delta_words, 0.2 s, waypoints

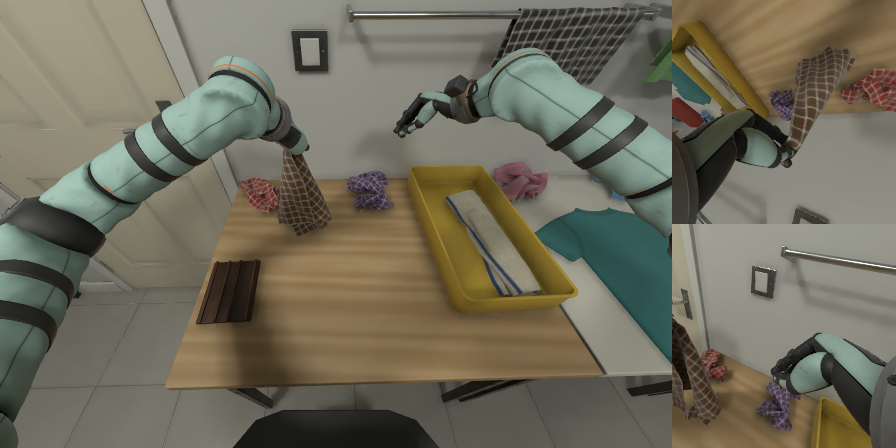R 134 245 473, -59 81 7, -8 -14 99, 0, tips 12 39 102, 19 45 106, 3 41 104. L -94 247 470, -20 26 94, -70 -71 5, 0, tips 14 -41 102, 19 -46 106, 4 -31 101. Base. Head 0 40. Camera 557, 0 74 67, 100 0 0

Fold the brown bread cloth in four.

R right 0t499500500i500497499m500501501 L right 0 open 1t503474483i496527485m500504498 B500500500
